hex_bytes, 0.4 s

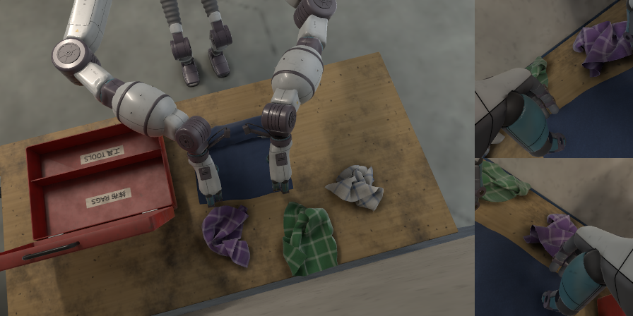R -122 1181 258, 0 100 -2, 18 -2 -98, 39, tips 22 29 153, 29 88 155, 5 88 154. L 89 1179 294, 1 100 -3, -18 3 98, 39, tips 21 -28 154, 30 -88 155, 6 -88 154. Base. Camera 2020, -3 96 29, 100 4 0

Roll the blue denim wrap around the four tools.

8038138A3800800800ACC8008008008008008008008008007FE7EA89C800800800AB5800800800800800800800800800800800800
